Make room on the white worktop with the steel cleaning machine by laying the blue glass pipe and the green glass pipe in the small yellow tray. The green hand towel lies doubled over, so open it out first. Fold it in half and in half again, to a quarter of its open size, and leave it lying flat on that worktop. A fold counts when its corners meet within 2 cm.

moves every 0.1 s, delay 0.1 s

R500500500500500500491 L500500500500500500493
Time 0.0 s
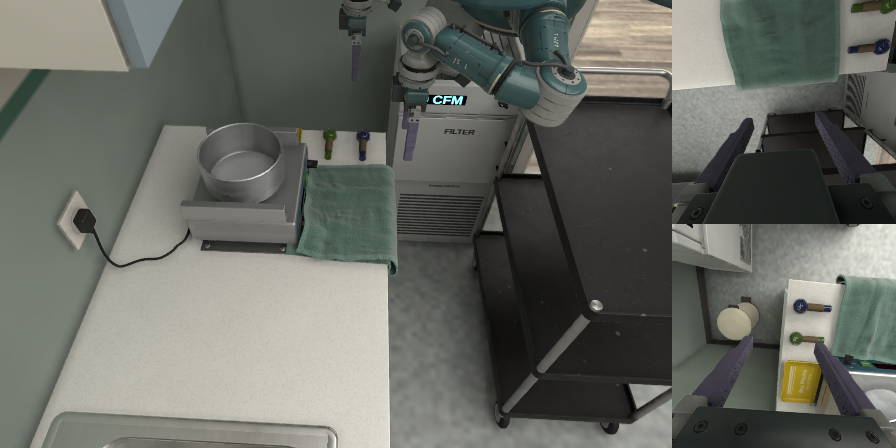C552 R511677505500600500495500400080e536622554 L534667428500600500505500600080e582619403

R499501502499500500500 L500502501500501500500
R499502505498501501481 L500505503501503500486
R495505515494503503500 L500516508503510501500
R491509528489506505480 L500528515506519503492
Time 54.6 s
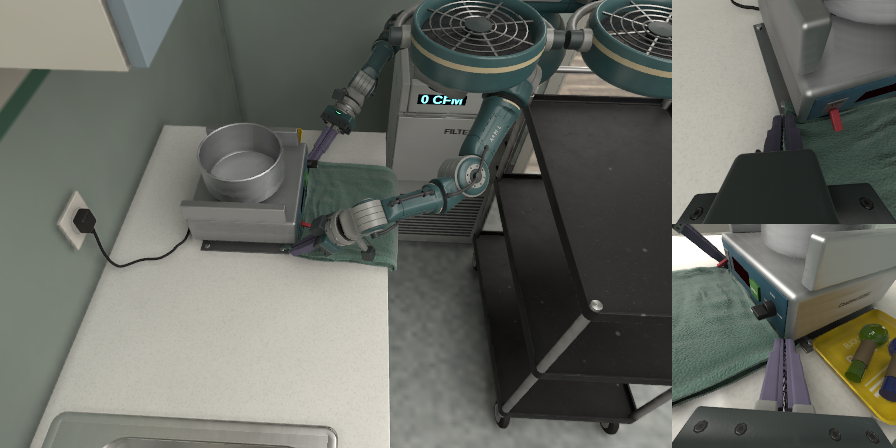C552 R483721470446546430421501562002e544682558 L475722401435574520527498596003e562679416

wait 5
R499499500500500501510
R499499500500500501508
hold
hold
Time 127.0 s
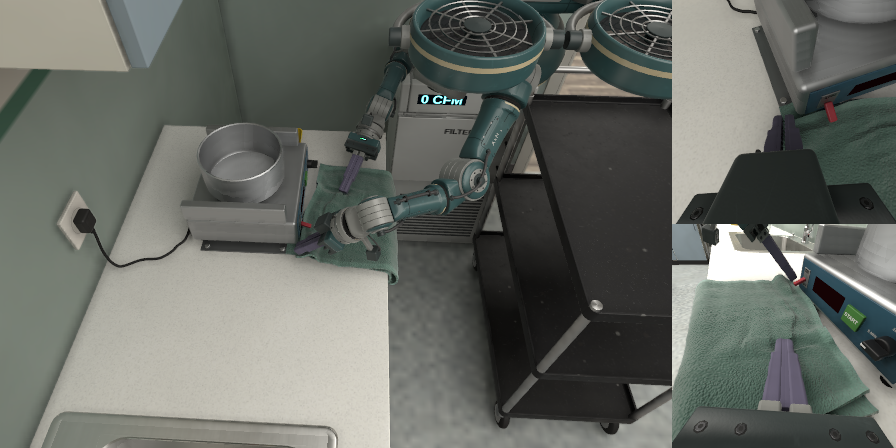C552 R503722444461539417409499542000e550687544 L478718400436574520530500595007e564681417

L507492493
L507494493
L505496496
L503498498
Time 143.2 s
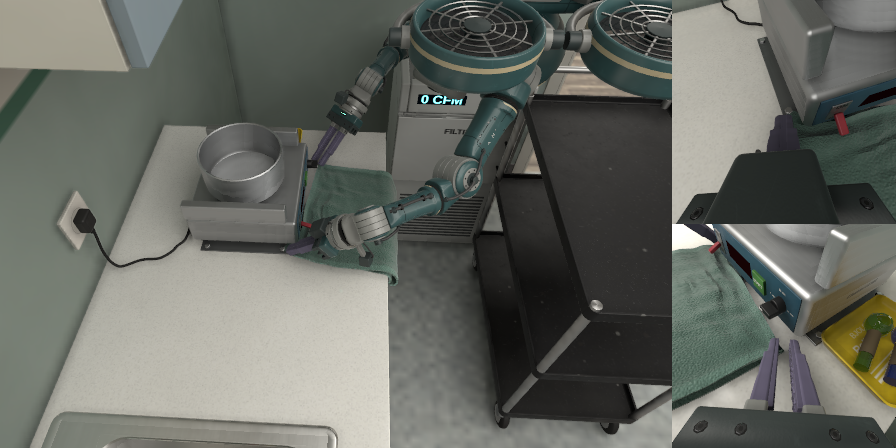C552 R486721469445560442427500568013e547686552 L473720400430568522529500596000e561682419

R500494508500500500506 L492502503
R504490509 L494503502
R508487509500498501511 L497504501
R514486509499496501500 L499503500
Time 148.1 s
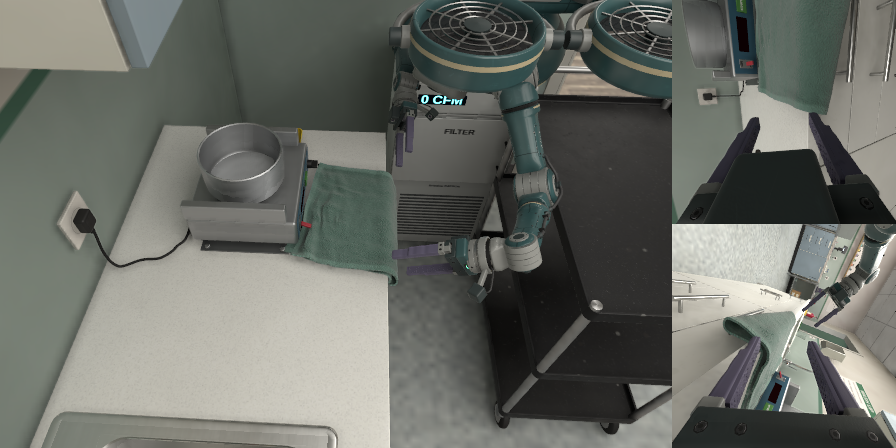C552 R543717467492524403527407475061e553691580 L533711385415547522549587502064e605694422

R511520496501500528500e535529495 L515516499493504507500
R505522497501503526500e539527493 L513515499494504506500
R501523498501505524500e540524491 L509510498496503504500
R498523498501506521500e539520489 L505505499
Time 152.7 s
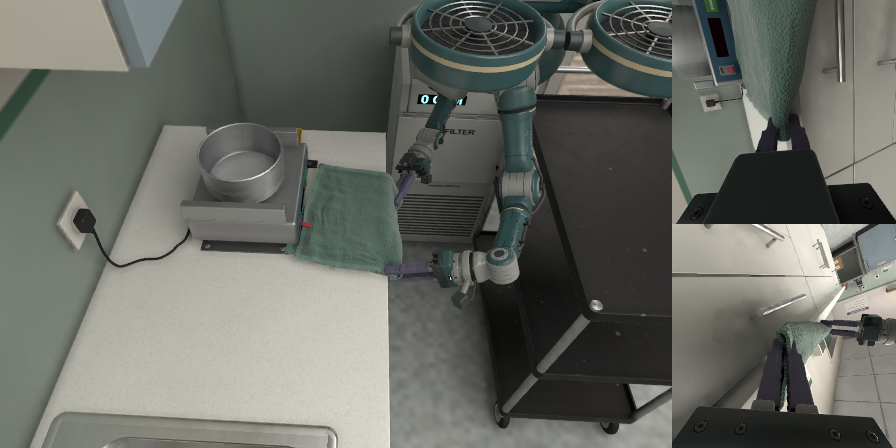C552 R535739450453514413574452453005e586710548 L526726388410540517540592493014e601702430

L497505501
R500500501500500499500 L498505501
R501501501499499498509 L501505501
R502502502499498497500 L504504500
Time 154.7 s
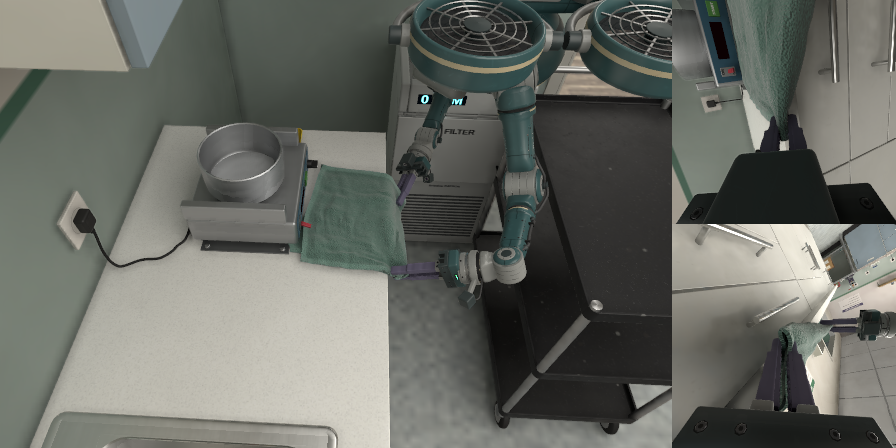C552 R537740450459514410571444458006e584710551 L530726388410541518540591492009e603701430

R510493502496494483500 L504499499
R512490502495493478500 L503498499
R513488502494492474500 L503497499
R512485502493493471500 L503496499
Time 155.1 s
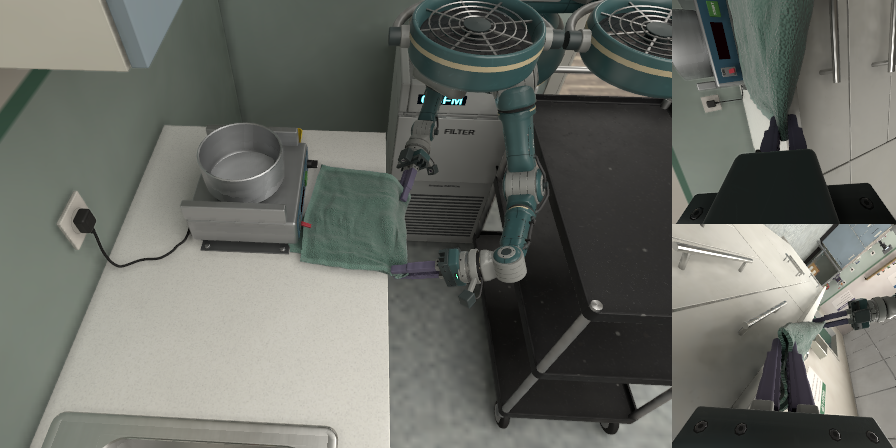C552 R541737451469517406559426467006e578709556 L530725389411541518540591492009e603701430

R511482502494494470500 L502495499
R510478501494496468500 L501495499499500499500
R509476500494497466500 L501494498499501498500
R506475501495497466500 L499492499
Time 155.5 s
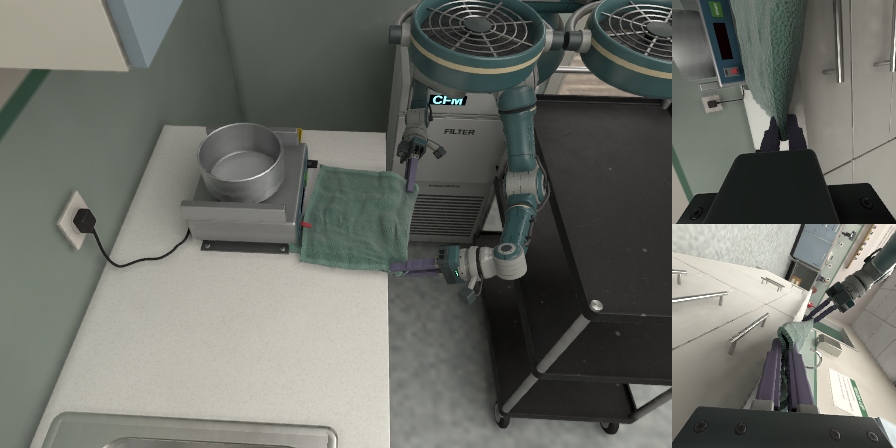C552 R544731451482519403530407476006e568706561 L529723389411541518541591492009e604701430

R503474501495496467500 L498489500500501498500
R498476501496495470500 L496488500500501498500
R494479501497496472500 L495487500499501498500
R490480503499496473500 L492486501499501498500
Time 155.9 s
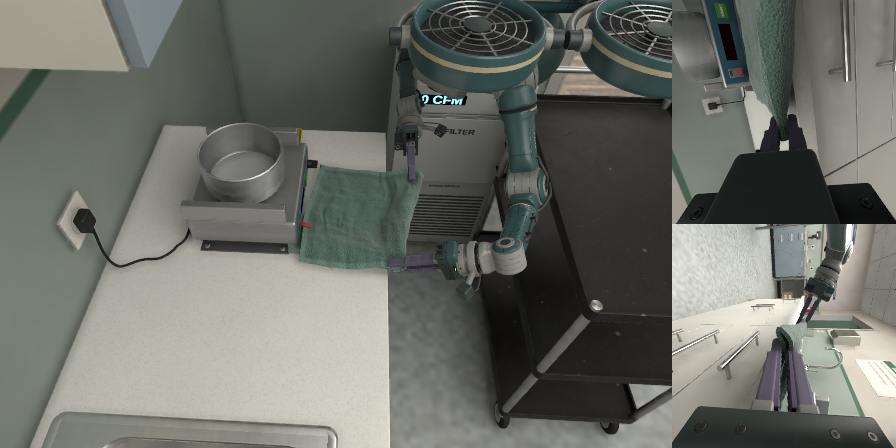C552 R545720451497517401483403484006e555696564 L528719389412544519543590491009e604700428

R490478503499496471500 L491485502499501497500
R487477504499497469500 L489484502499501496500
R484479504499500469500 L486484503499501495500
R481480505500502469500 L484485504499501494500
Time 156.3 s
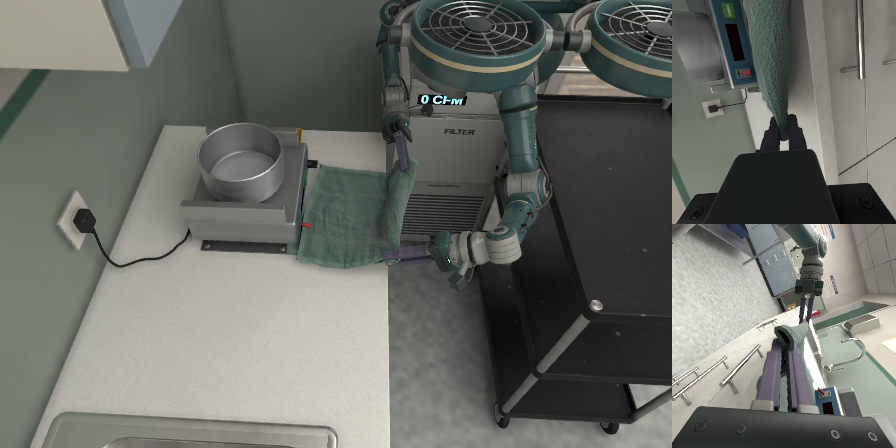C552 R540711453507514401447417484006e539674558 L524713390415548519547588489009e603698425

R479482505500504469500 L483486504499501494500
R476484505501506468500 L482488504498501493500
R473489506503509467500 L480492505498501492500
R470493507505512466500 L478495505497501491500
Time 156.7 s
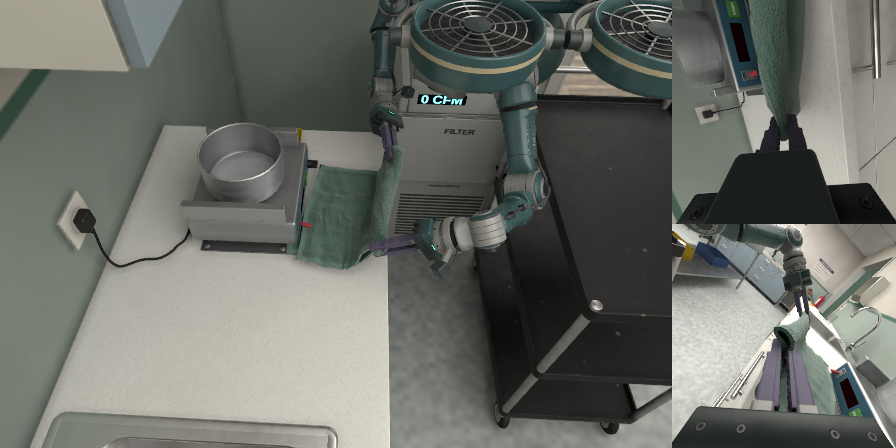C552 R531704455507512401416447488006e537664557 L517707392420556520555583486009e599694420

R468496508506514465500 L477497505497501490500
R468499507506514464500 L477499506497501490500
R468503507506515465500 L477502506498501490500
R469507507505516466500e500495502 L478505505498501490500
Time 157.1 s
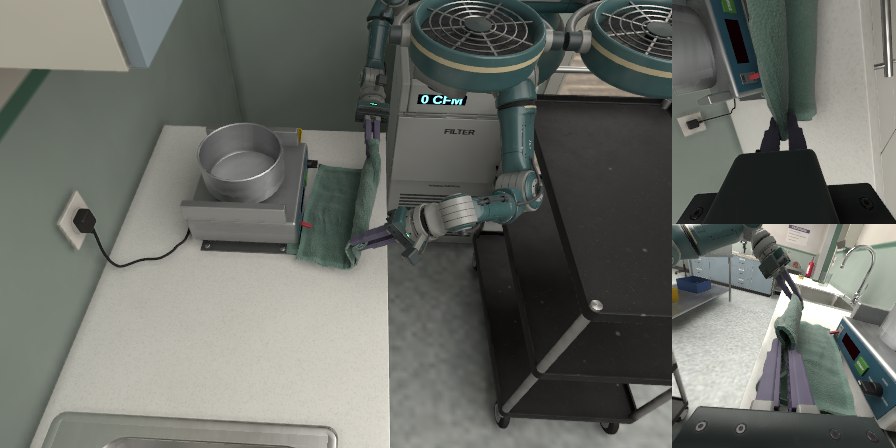C552 R520703457497518402401486500006e536658558 L509706394427566519564575483009e593688414

R469511507505517466500e500499500 L479507505497501490500
R470514507504517467500e500502497 L481508504497501490500
R472515506504516468500e501499494 L482509504497500491500
R474515506503516469500e501501493 L484509503498500492500
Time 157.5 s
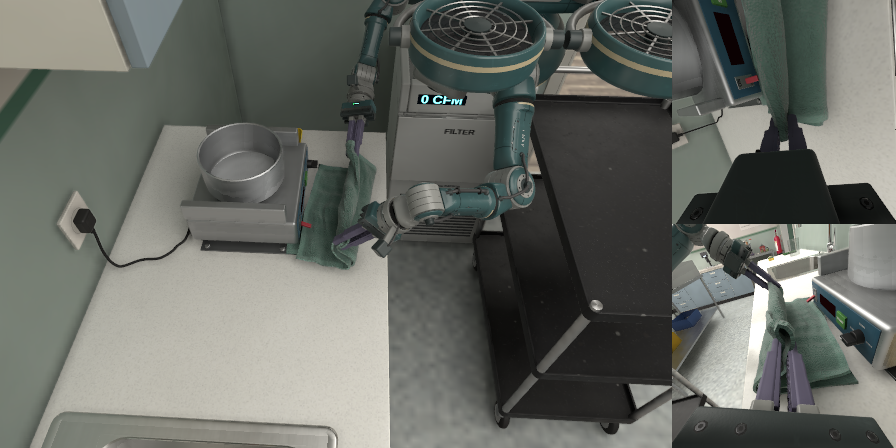C552 R507707460485529405410536525006e536657557 L499709396438577517574564479009e585681410

R478515505502516471500e501504493 L486510503498500493500
R482515504501516473500e501505493 L489511503499500494500
R485513503501515476500e501503493 L490510503499500495500
R488512503501513480500e501501493 L492509502499500496500
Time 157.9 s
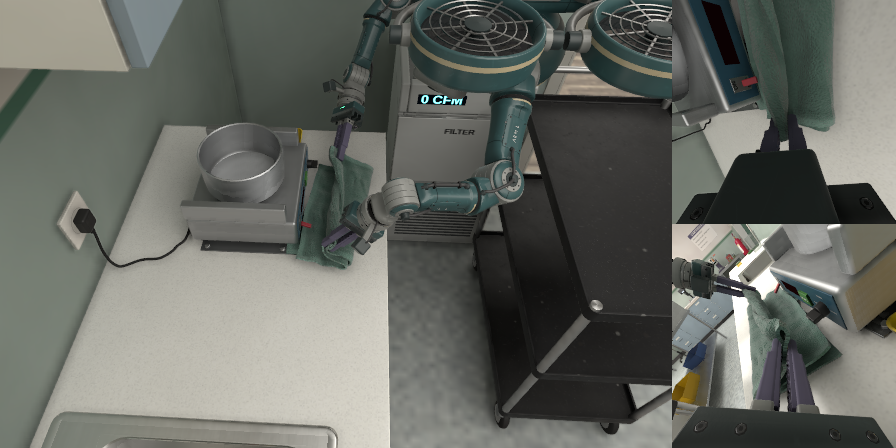C552 R499713461479538410437566542006e536657554 L494713398446583515580556478009e577676409

R492507503501508487500e501499496 L495505501
R496504502501504494500e500500497 L498503500499500499500
Re500500500
hold
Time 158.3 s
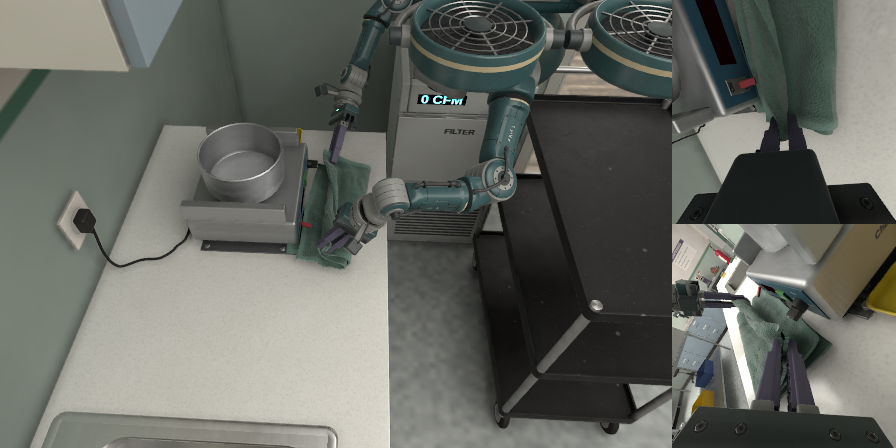C552 R496715462476542412453574548006e536658551 L492715398448584514581554477009e574676409

hold
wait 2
R500501499500502496500e500501499
R500503498500504492500
R500504495501506487500e502499494
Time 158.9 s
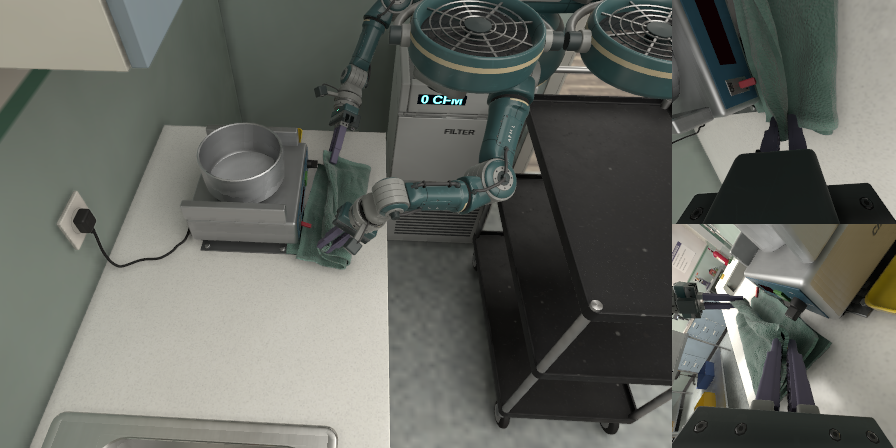C552 R496716462476543413457576549006e536658551 L492715398448584514581554477009e574676409

R500505494501508484500
R500505493501509483500
R501506494500508485500e503497485
R500506496500505490500e503501491
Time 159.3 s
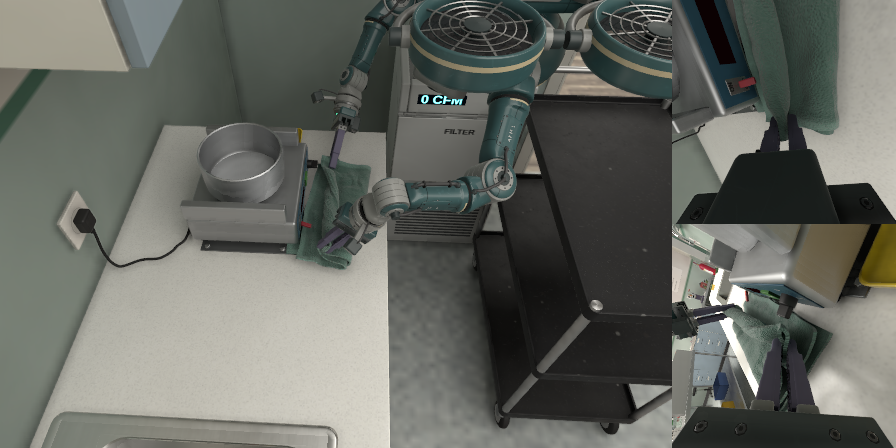C552 R495718460476549416479582553006e537657547 L492715398448584514581554477009e574676409

R500507498e502506497 L500500501
R500505501e500506501
R499503503e499504502
R499502505e499502506
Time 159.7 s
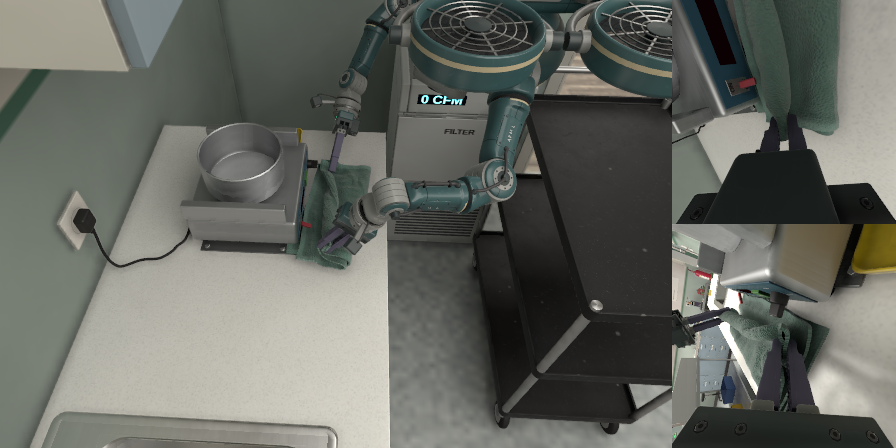C552 R495720459477550417485583554006e538658545 L492715398448584514581554477009e574676409

R500501506e498502509
R500501508
R499501508
R500500507
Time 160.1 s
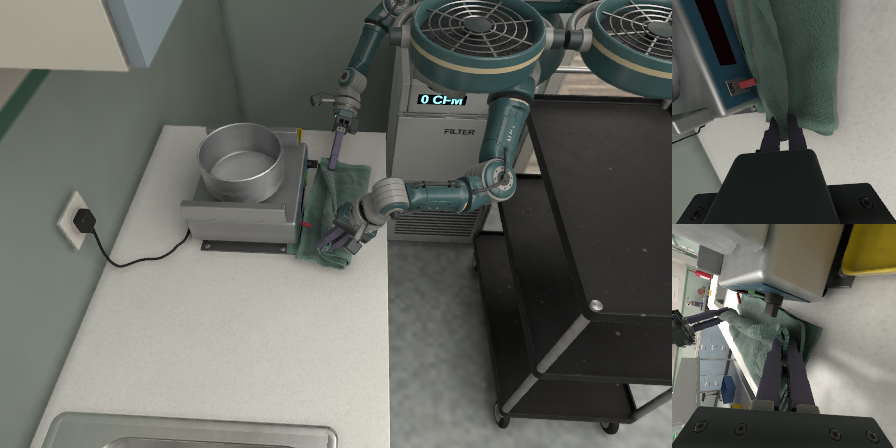C552 R495720461477550416485583554006e537659548 L492715398448584514581554477009e574676410

R499500506
hold
R499501503
hold
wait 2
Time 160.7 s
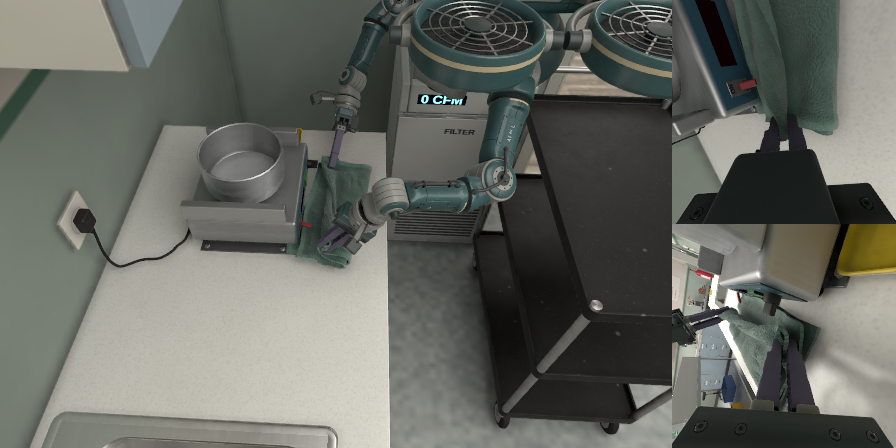C552 R496720463477549416485583553006e537659549 L492715399448584515581554477009e574676410

L502499498500500499500
L503499498
L506497497499500499500
L509497497499500498500
L513496497499500497500
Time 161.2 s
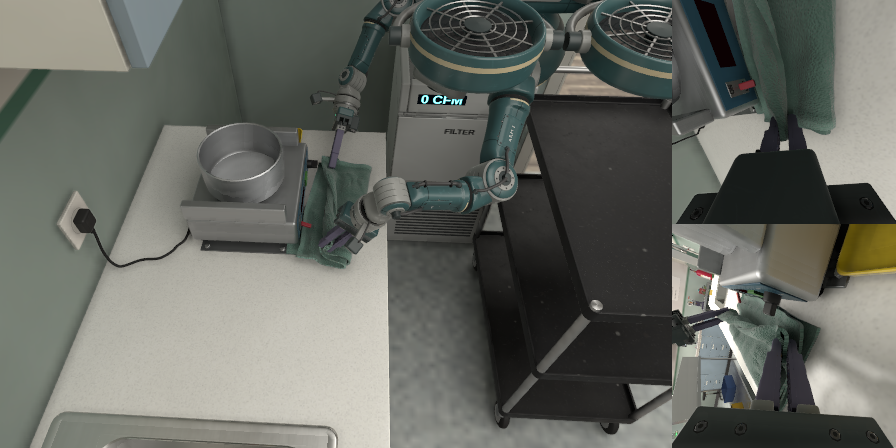C552 R496720463477549416485583553006e537659549 L493715399449584515581553477009e574676409

L514497497499500497500
L513500496498500496500
L512503496498500496500
L511506496498500495500
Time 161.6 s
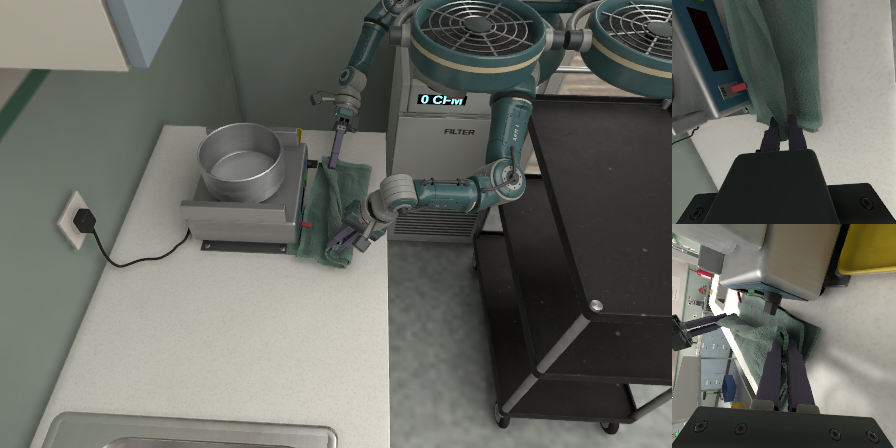C552 R496720462478549416485584553006e537659549 L497714398452586514583550476009e577675408

L510507496498499495500
L507505496
L504503496499500498535
L503501496
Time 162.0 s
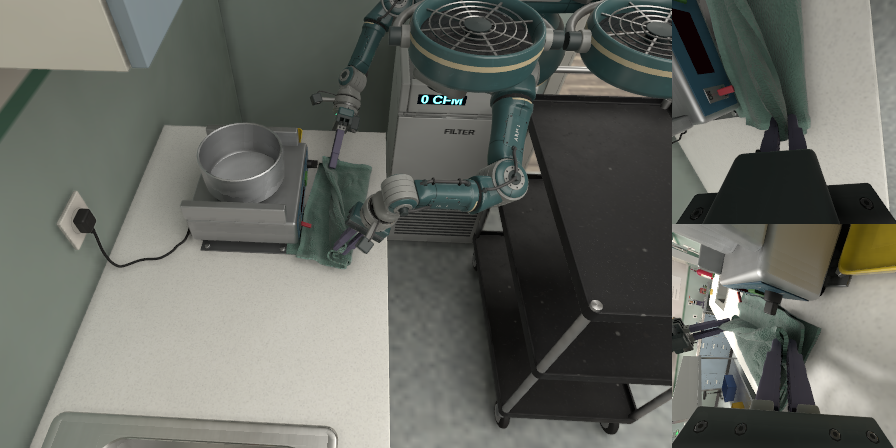C552 R496720462478549416485584553006e537659549 L501717398456589513586546476009e579675408

hold
hold
hold
hold
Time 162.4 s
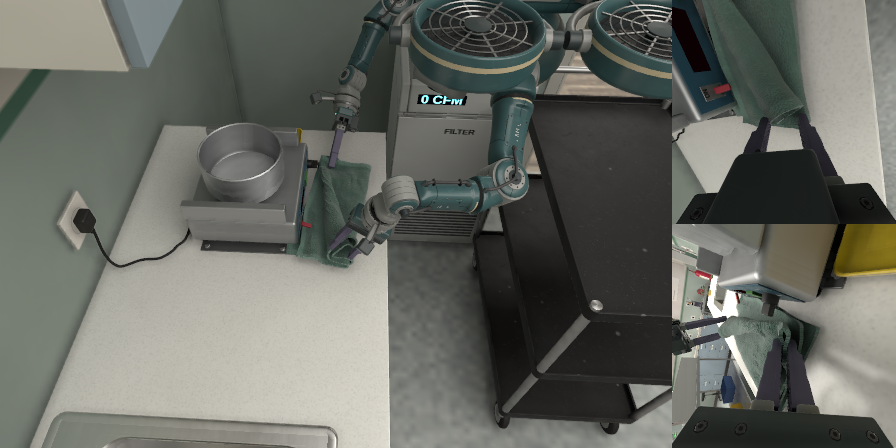C552 R495720463477550416485583554006e537659550 L501717397457589512586545475040e579675408

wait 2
L499500501
L498500501
L496500501
L495500501
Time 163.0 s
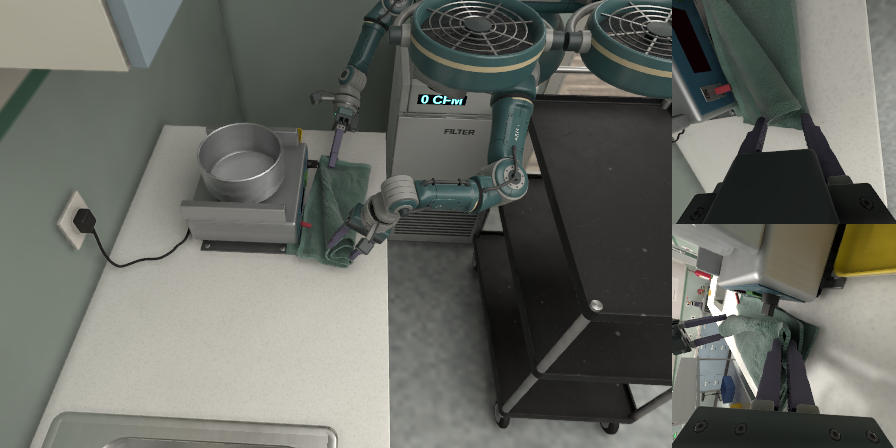C552 R495720463477550416485583554006e537659550 L501717397457589512586545475044e578674408

L494500502
L492500502
L490500502
L488499502
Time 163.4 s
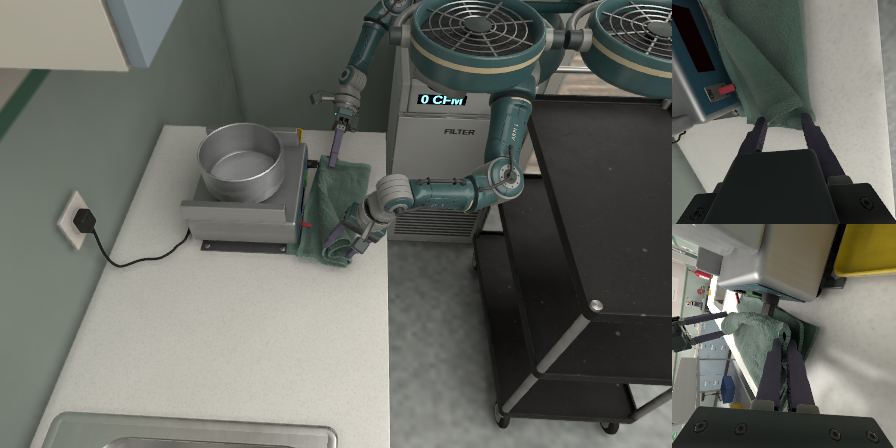C552 R495720463477550416485583554006e537659550 L499717398457590512586545475044e576674408

L487499502
L487500501
L488500501
L489501501
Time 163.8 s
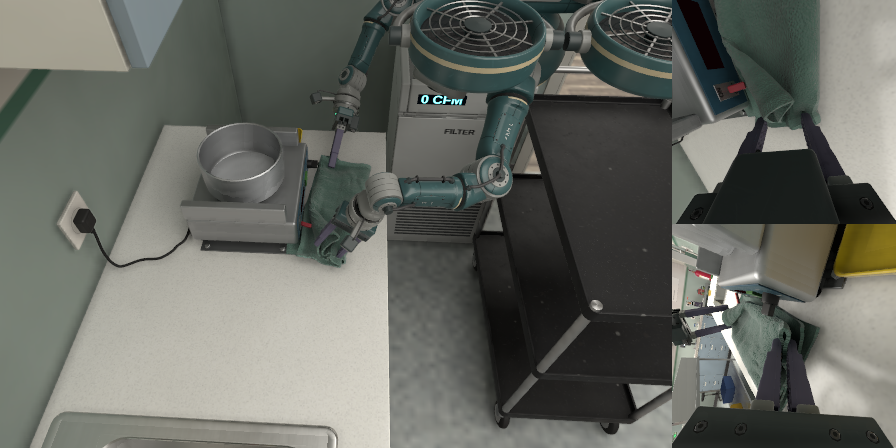C552 R495720463477550416485583554006e537659550 L494717398457590512586545475044e571674410

L489500501500500500495
L490499501500500501500
L492497500500500502490
L496494498500499503490
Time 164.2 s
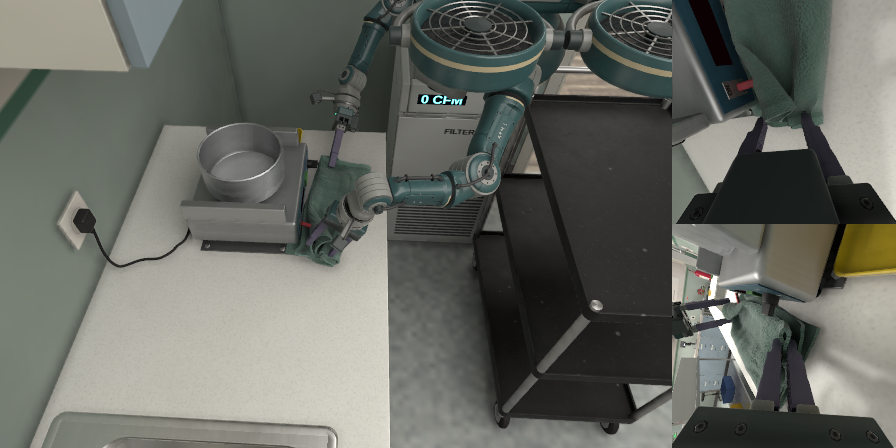C552 R495720463477550416485583554006e537659550 L489716399457589513586545475043e566674412

L499489498501500505500
L501486497502500506503
L502487497502500506500
L501491498501500504500
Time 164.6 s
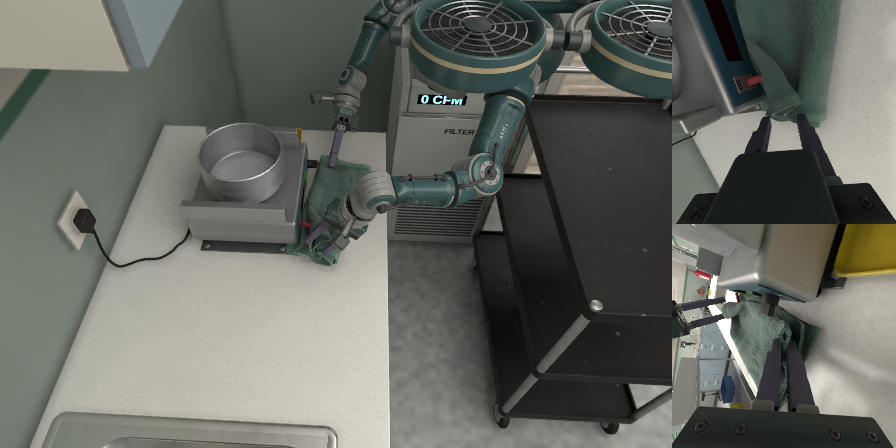C552 R495720463477550416485583554006e537659550 L489713398452587514583550476033e568673411

L501495499
hold
hold
hold
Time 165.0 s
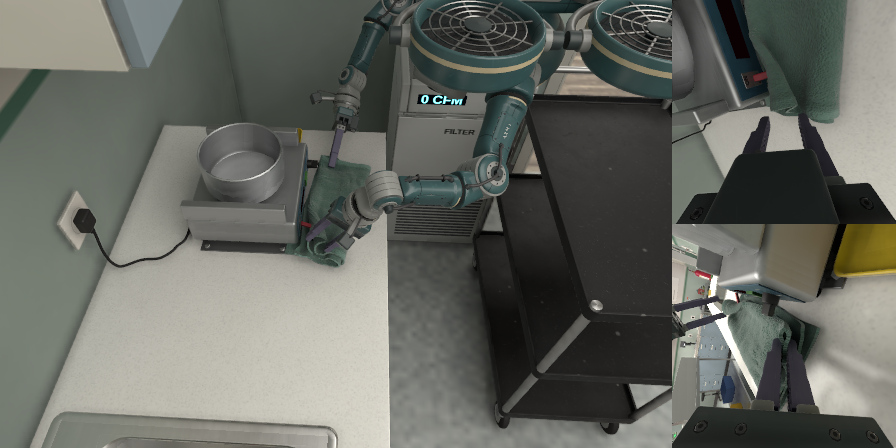C552 R495720463477550416485583554006e537659550 L489710398449585514581553477036e569673410

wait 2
L502499499501500501484
L505499497501500502471
L511498494501500504500
L517498492501500506470
L519497493502500507500
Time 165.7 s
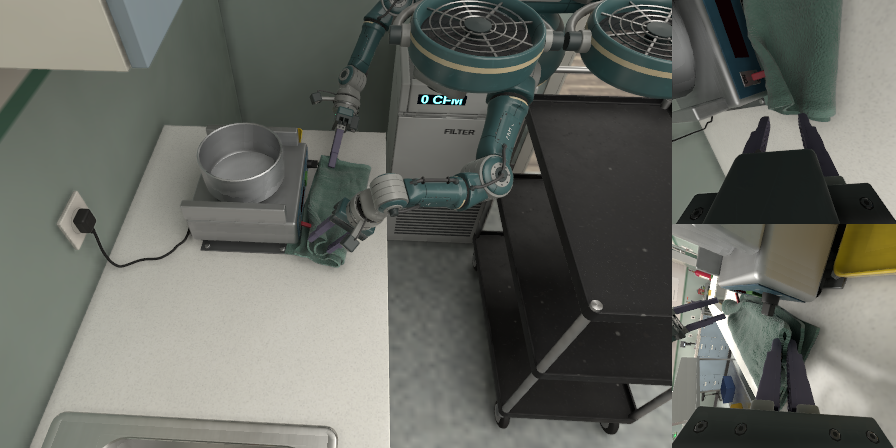C552 R495720463477550416485583554006e537659550 L491710396446583515580556477035e573673409

L519498497502500506500
L517501506502500505500
L516504513501500505500
L513506517501500504500
